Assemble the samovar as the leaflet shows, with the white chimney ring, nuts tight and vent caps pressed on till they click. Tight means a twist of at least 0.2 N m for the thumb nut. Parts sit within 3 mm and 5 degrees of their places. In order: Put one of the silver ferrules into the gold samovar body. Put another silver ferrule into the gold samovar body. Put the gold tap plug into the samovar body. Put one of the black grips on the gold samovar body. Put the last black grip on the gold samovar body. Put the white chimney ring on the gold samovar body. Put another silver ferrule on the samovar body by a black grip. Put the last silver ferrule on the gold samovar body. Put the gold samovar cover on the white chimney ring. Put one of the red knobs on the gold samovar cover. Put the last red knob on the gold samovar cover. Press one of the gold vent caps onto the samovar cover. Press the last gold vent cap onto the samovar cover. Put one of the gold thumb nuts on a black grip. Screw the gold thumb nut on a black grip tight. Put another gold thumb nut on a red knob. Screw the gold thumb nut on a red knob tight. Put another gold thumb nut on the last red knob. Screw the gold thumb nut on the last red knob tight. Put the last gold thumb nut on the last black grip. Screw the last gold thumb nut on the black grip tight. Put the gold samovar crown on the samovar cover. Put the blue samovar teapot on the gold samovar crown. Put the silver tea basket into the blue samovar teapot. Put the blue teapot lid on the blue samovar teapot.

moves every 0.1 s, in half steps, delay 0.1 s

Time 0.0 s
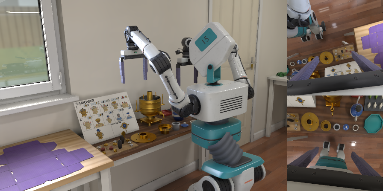C514 R567594672500600500587500550128e639541688 L484573612500600500413500450128e517541555

hold
R500496500 L500496500
R500486500e500486500 L500486500e500486500
R500474500e500470500 L500474500e500472498
R500462500e500462500 L500462500e500462500
R500452500e498460498 L500452500e501458504
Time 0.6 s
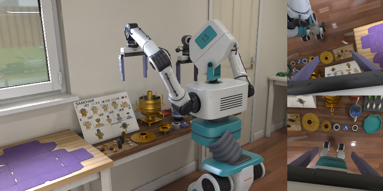C514 R567588672500600500587500550128e639535688 L484567612500600500413500450128e517536555

R500450500e498458498 L500450500e501456506
R500456500e500458500 L500456500e500458502
R500460500e500460500 L500460500e500460500
R500462500e500460500 L500462500e500460500
R500462500e500460500 L500462500e500460500
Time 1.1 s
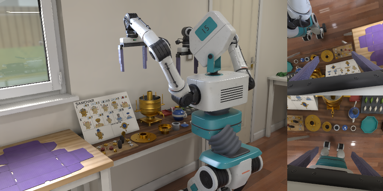C514 R567575672500600500587500550128e639524688 L484555612500600500413500450128e517524556

R500462500e500460500 L500462500e500460498
R500460500e500460500 L500460500e500460500
R500460500e500460500 L500458500e500460500
R500462500e500460500 L500460500e500460500
R500462500e500460500 L500462500e500460498
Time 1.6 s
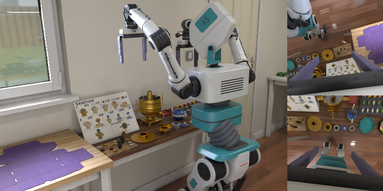C514 R567565672500600500587500550128e639515688 L484544612500600500413500450128e517515556

R500464500e500460502 L500464500e499462496
R500472500e503462504 L500472500e499464492
R500484500e502476502 L500486500e499478494
hold
hold
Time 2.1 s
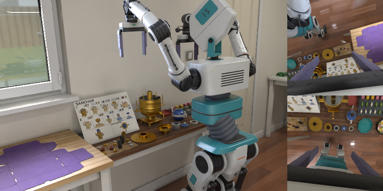C514 R567558672500600500587500550128e639505688 L484538612500600500413500450128e517506554

hold
hold
hold
B500500497
B500500489
B500500477
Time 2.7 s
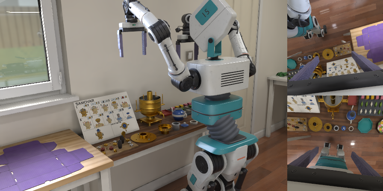C514 R568558673500600500587500549128e640505688 L484538614500600500413500451128e516506556

B500500464
R502500502 L500498502 B500500453
B500500445
L502500502 B500500437
L502500502 B500500431
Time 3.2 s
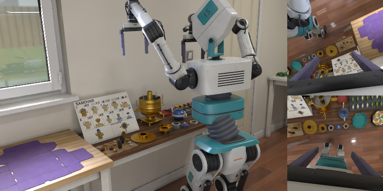C514 R579558678500600500594500534128e651505682 L487537633500600500406500466128e510506569

B500500427
B500500425
L500500500 B500500426
B500500428
B500500433
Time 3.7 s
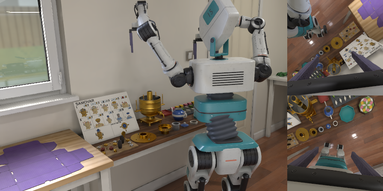C514 R600558682500600500600500506128e671505666 L499538666500600500400500494128e503506597

B500500439
B500500447
B500500456
L498500498 B500500467
B500500479
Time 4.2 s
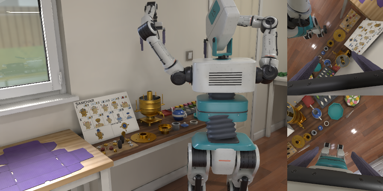C514 R617558682500600500599500484128e683505648 L515537687500600500401500516128e504506622

hold
R498500500 L498500498 B508500499
B523500501
B538500500
B547500500
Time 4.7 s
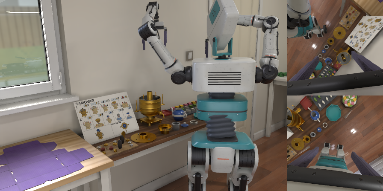C514 R619558687500600501599500483128e684505651 L517537694500600501401500517128e505506627

B549500500
B543500500
B530500499
B514500500
B502500506
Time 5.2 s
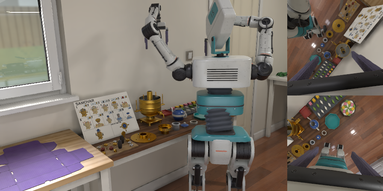C514 R623558710500600500598500483128e688505675 L521538717500600499401500517128e509506651

B497500517
B498500531
R498500502 B500500545
L498502502 B501500555
L498500498 B501500563
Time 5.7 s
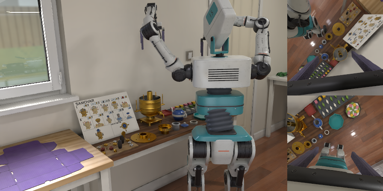C514 R613558710500600500600500496128e682505685 L510538703500600500400500504128e508506637

R498500498 B500500569
L500500498 B500500571
B500500570
B500500566
B500500560
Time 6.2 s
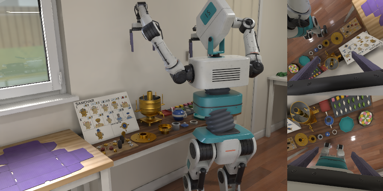C514 R594558709500600500598500520128e669505700 L496538677500600500402500479128e509506615

B500500550
B500500539
L500500502 B500500526
R502500500 B500500512
R502500502 L501498504
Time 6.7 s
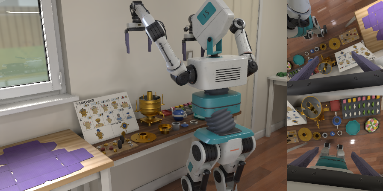C514 R582558705500600500593500536128e656505709 L491538659500600500407500464128e514506597

hold
hold
hold
R525514502500508500500 L493532493500500500460e473524482
R552530506500516500500 L486564488500498500460e448548465
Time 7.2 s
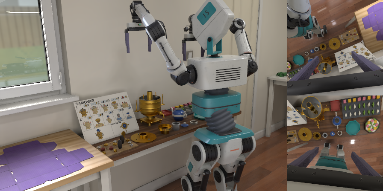C514 R583559705500600500594500535128e657505709 L491538659500600500406500465128e514506597

R566536508500520500500 L481584485500498500460e449556459
R570538510500522500500 L479592481500498500500
R572540509500524500500 L479598481500498500460
R572540509500522498500e571516499 L477598481500498500460
R570540510500522498500e570518495 L477598481500498500460e479552467
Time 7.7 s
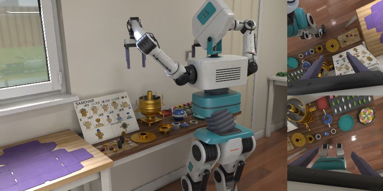C514 R604570708500600500599500513128e679508711 L485566654500600500407500463088e500524585

R570540510500522500500 L479598481500498500460e501530467
R572540509500522500500e569540512 L479596479498496500460e508522471
R572540509500522498500e567548514 L479596479498496500460e500530474
R571540512500522498500e565544502 L477598481500498500480e498532476
R570540510500522498500 L477598481
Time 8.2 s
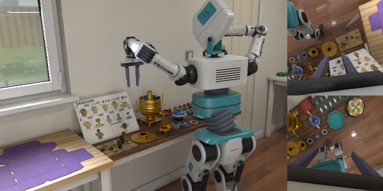C514 R622581711499600500600501493128e696517712 L479591649501600500408501460048e500532578

R572540507500522498500e567558500 L479596481500498502500
R572540509500524498500e565568500 L479596481
R571540512500524498500e563566488 L481598483498496502500
R570540510500522498500e564568480 L481598485
R570538510500522498500e561574477 L486600488500498500500
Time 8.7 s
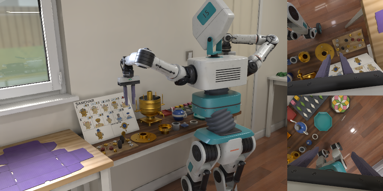C514 R642592713499600500596501471128e715534711 L473619644500600500409500458034e499537575

R572540509502522498500e556580471 L488600490
R572540509502522498500 L491600491500496502500
R570540510500522498500 L493600493
R571540512500522498500 L495598497500498502500
R568538510500522498500 L496592499500498502500
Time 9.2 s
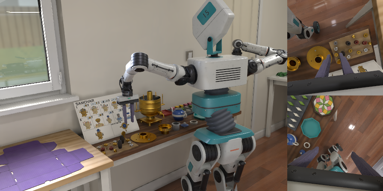C514 R664605716499600500586501449128e732564699 L471650642501600500410500456034e490544581

R560532507500518498500 L498570498
R548526507502514498500e514550457 L500548498
R533518505502510498500e512520462 L500530500
R516508502
L500502500
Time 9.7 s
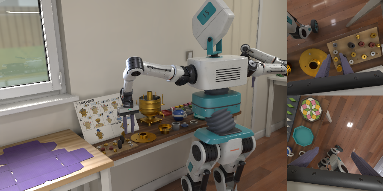C514 R674611717499600500579501439128e736577689 L470662641500600500410500456034e486548585

hold
hold
L498524500
L496548503
L496558503
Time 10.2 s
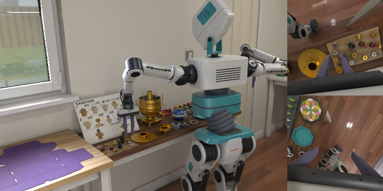C514 R675611717500600500580501439128e736577689 L470666641500600500410500455034e485549585

L498558500
L500550500
L500540500
L500522500
L500506500
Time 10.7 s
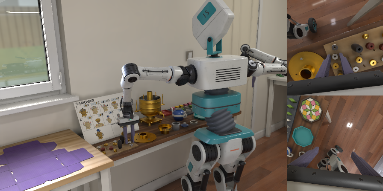C514 R675611717500600500580500439128e736577689 L470680642500600500411500455034e480557591

hold
hold
L500500500500500500466
hold
hold
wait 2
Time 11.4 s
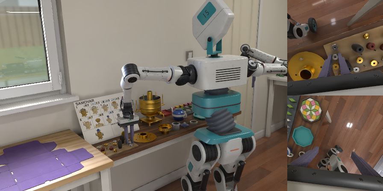C514 R675611717500600500580500439128e736577689 L470680642500600500410500455023e480558591

hold
L502494502
L508468511500506500500
L518442524500512500500
L533432546500516500500
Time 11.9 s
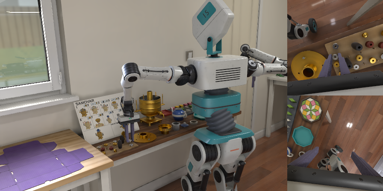C514 R674611717500600500580500439128e736577689 L471675643500600500409500458023e481556590

L546434564500516500500
L554442573500512498500
L556446574500512498500
L558448576500514498500
L558448576500514500500
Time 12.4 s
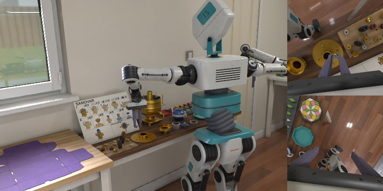C514 R675611717500600500580500439128e736577689 L485658662500600500404500471023e479559592

L558448576500514500500
L556450576500514500500
L556450576500514498500
L556450576500514498500e489562603
L556452578500514500500
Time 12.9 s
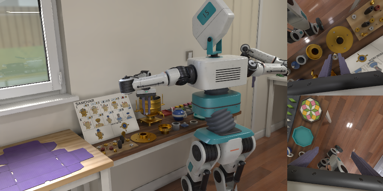C514 R674611717500600500580500439128e736577689 L501643683500600500401500485023e473578610

L553454581500514500500
L551456585500516500500e514522621
L550458588502516500500e517484615
L546460590502516500500e520462604
L544464590502516500500e525452595
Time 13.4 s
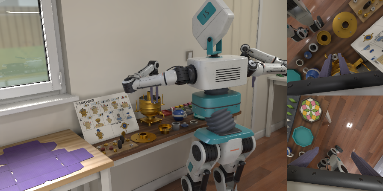C514 R675611717500600500580500439128e736577689 L515631706500600499400500499023e475585643

L541468595502516500500e530442589
L535470598502516500500e537446583
L529476601502516500500e547464582
L528480603502516500500
L526486605502514500500
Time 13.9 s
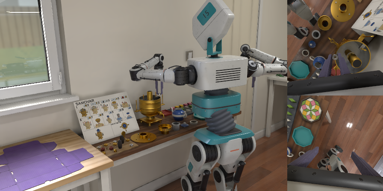C514 R675611717500600500580500439128e736577690 L526622736500600498401500516023e489571674

L524492606504512499500
L521504600504514499500
R500500500 L519514588504518501500
L512528555504514501500
L503536522502508500500
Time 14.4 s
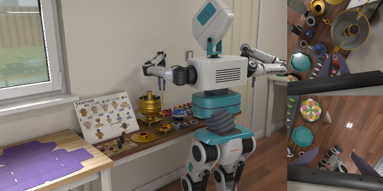C514 R675611717500600500580500439128e736577690 L532622759500600499404500529023e506569689

L499526504502504500500
L500510500
L500502500
hold
L500502500
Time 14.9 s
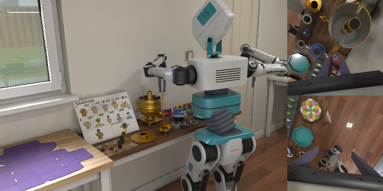C514 R675611717500600500580500439128e736577689 L532627760500600500405500531023e508571690

L500510502
L500516502
L500520500
L500524500
L500530500
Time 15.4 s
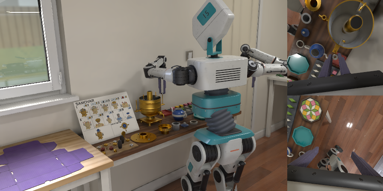C514 R675611717500600500580500439128e736577689 L532631761500600500405500531023e508573690

L500538500
L500542500
L500540500e500510500
L500540500e500512498
L500540500
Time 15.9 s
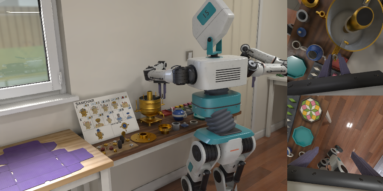C514 R675611717500600500580500439128e736577689 L532641761500600500405500531023e508577690

L500542500
L500538500
L500526500
L500514500
hold
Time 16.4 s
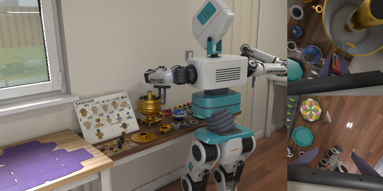C514 R675611717500600500580500439128e736577689 L532650761500600500405500531023e508582689

hold
L500502500500500500511
hold
hold
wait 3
L500494500
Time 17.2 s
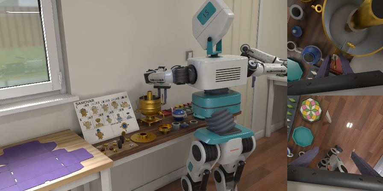C514 R675611717500600500580500439128e736577689 L532651761500600500405500531034e508582689

L500466500500504500500
L500432498500506500500
L497406494500510500500
L494398489498514498500e490446498
L488398477498516500500
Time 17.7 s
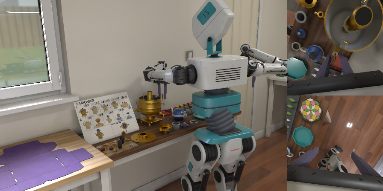C514 R675611717500600500580500439128e736577689 L531635760500600501407500537034e506573689

L484402464500518500500
L475422443500520500500
L465446426498522500500e439472445
L459480415498522500500e431478430
L458512407498520498500
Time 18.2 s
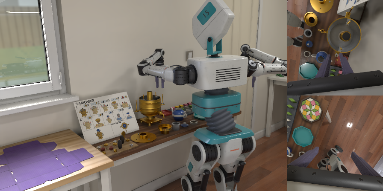C514 R675611717500600500580500439128e736577689 L524614745500600501416499554034e492564676

L457530403498516498500
L457536405498514498500
L457536405498514498500
L457536405496514501500
L457538405496514501500
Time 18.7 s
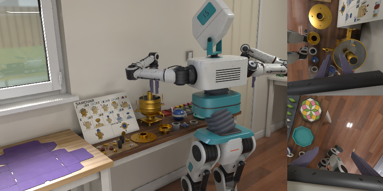C514 R675611717500600500580501439128e736577689 L514620722500600501424499565034e479569657

L458538407498514498500
L458536407498514498500e477502390
L458534407498512500500
L458534407498512500500
L457534405498514500500
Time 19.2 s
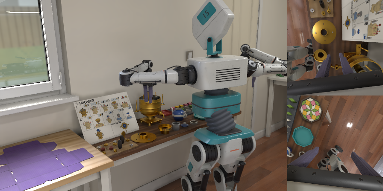C514 R675611717500600500580501439128e736577689 L500631693500600500434500575034e472572621

L458534407500514500500
L458534407500514500500
L458534407498514500500
L458534409498512500500
L458534407498512500500
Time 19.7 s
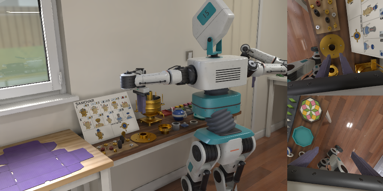C514 R675611717500600500580500439128e736577689 L489641667500600500445500584034e479568590

L458534407500514500500
L458536409500512500500
L458538409500510500500
L461546415498512500500
L466552424498514500500
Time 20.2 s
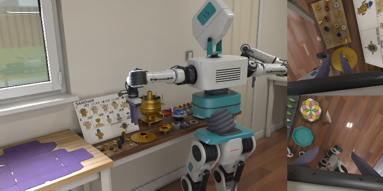C514 R675611717500600500580500439128e736577689 L478650644500600500454500589034e491562573

L477552453500514500500
L489546479500510502500
L497526494
L500508498
L502500500500500500500
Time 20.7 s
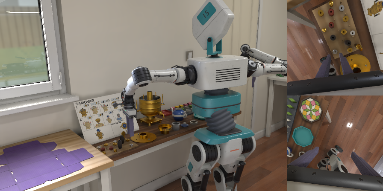C514 R675611717500600500580500439128e736577689 L473662633500600500463500593034e494559571

hold
L500504500
L500524500
L500546500
L500556500
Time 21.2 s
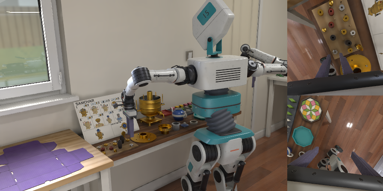C514 R675611717500600500580501439128e736577689 L473665633500600500463500593034e493559571

L500558502e476518526
L500550500e479518523
L500540500e485514519
L500522500
L500506500
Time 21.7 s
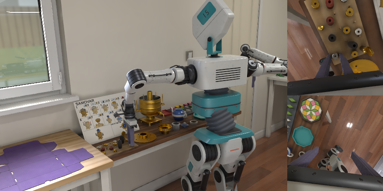C514 R675611717500600500580500439128e736577689 L473680633500600500463500593034e487563578

hold
hold
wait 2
L500500500500500500466
hold
hold
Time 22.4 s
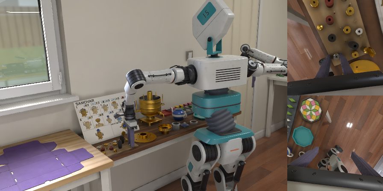C514 R675611717500600500580500439128e736577689 L473680633500600500463500593034e487563578

hold
hold
hold
L501484506
L500456516
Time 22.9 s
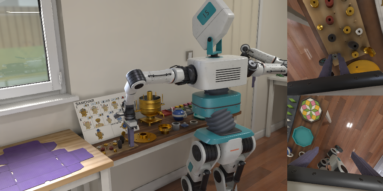C514 R675611717500600500580500439128e736577689 L473679633500600500463500593021e487563578

L503438536
L505434560
L506438578
L507444584
L507446584
